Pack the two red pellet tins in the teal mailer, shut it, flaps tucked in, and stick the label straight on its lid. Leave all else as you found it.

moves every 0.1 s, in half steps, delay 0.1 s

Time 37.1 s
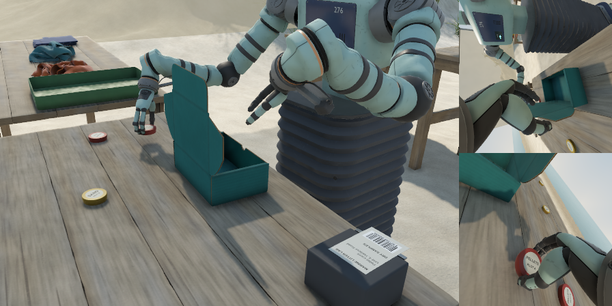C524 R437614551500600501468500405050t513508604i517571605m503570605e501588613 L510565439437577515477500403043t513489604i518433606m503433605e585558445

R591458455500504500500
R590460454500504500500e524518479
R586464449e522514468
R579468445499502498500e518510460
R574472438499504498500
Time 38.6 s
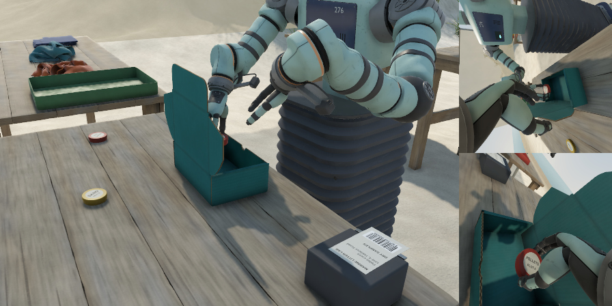C524 R493598490500600501461501408050t512507605i517570605m503570605e500579581 L510565439437577515477500403043t513489604i518433606m503433605e585558445

R514498464e485462471
R507496483497500500500e491480487
hold
hold
Rt501517498i500491500
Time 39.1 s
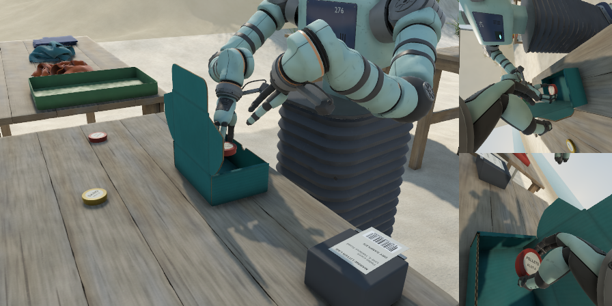C524 R496599480500600500460500408050t512507605i517570605m503570605e496571573 L510565439437577515477500403043t513489604i518433606m503433605e585558445

hold
hold
R500498506
hold
hold
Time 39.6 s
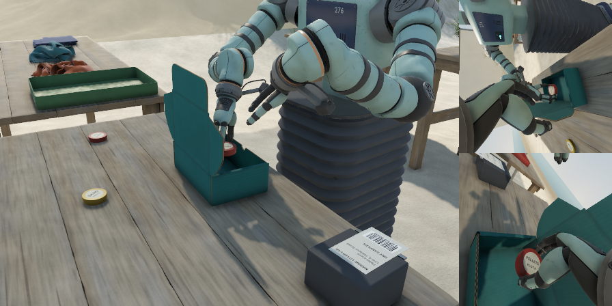C524 R496599480500600500460500408050t512508605i518571605m503570605e496571574 L510565439437576515477500403043t513489604i518433606m503433605e585558445

R500496503
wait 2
R500508503
R500524503
R503546503t502516498
R503566503
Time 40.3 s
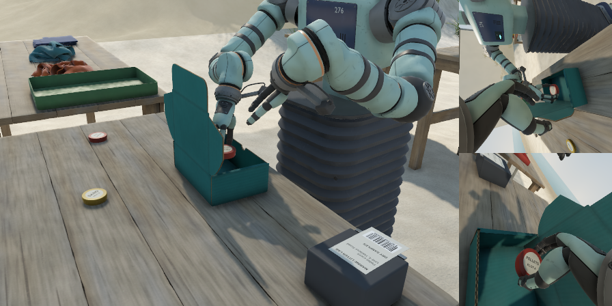C524 R496602480500600500460500408050t512508605i518571605m503570605e496572574 L510565439437576515477500403043t513489604i518433606m503433605e585558445

R501572502
R501564502
R501546504
R501528504t500512499i500493499m500495499
R500512503t500504500i500498500m500498500
